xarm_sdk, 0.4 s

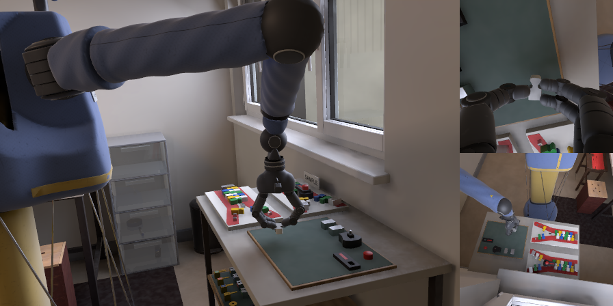R 605 -315 59, 0 0 -100, -88 47 0, 16, tips 0 -22 159, 15 15 160, -15 17 160. Camera 59 -1309 537, 37 90 -21, 92 -39 -7
arm.set_servo_cartesian([604.5, -314.8, 58.7, -180.0, 0.0, -118.0])
arm.set_gripper_position(88)
arm.move_thumb(0.0, -22.0, 158.8)
arm.move_index(15.2, 15.2, 160.0)
arm.move_middle(-15.2, 17.2, 160.2)

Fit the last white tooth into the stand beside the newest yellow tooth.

arm.set_servo_cartesian([592.8, -219.7, 64.2, -180.1, 0.2, -79.3])
arm.set_gripper_position(5)
arm.move_thumb(0.0, -16.5, 156.0)
arm.move_index(15.2, 11.2, 158.1)
arm.move_middle(-15.2, 12.3, 158.1)
